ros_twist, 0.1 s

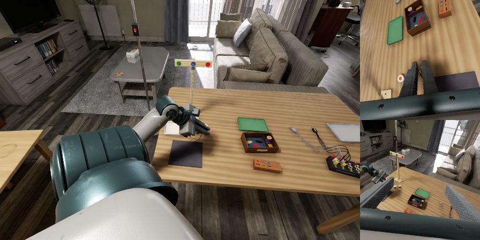R 606 -40 1283, 24 91 -35, 97 -26 0, 128. L 484 461 825, 68 -15 -72, -54 -76 -36, 11. Camera 98 72 1399, 38 62 -68, 85 -53 0

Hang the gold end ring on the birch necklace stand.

right_twist: {linear: {x: 0.000, y: 0.000, z: 0.000}, angular: {x: 0.00, y: 0.00, z: 0.00}}
right_gripper: {position: 0.128}
left_twist: {linear: {x: 0.086, y: 0.101, z: 0.122}, angular: {x: 0.28, y: -0.61, z: 0.21}}
left_gripper: {position: 0.009}
